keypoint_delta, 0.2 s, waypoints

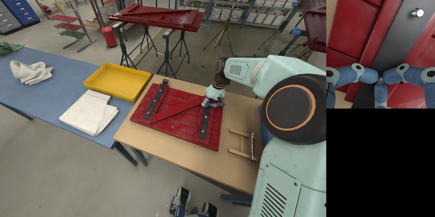R 262 537 411, 0 100 -1, -90 0 44, 9, tips 0 -13 132, 10 6 132, -11 7 132. Base. Camera 582, 0 81 58, 100 0 0

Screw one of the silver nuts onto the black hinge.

R498500500487500496517500504t500508495i491494493m510494492 B500500500
